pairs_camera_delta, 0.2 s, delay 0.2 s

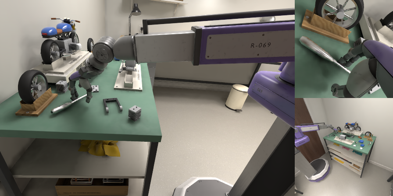R -259 -3 596, -11 87 48, -91 -29 31, 50, tips 15 15 122, 24 80 123, 7 80 123, -9 32 78, -18 32 71. Base. Camera 1201, 11 -87 -48

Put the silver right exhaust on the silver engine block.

position x=-18 y=+2 z=+9 rotation rx=+0.0 ry=+0.0 rz=+0.1 grip=+1 thumb thumb_x=+0 thumb_y=+0 thumb_z=+0 index index_x=+0 index_y=+0 index_z=+0 middle middle_x=+0 middle_y=+0 middle_z=+0 ring ring_x=+1 ring_y=-1 ring_z=+0 little little_x=+0 little_y=+0 little_z=+0 | base forward=+0 left=+0 turn_left=+0.0
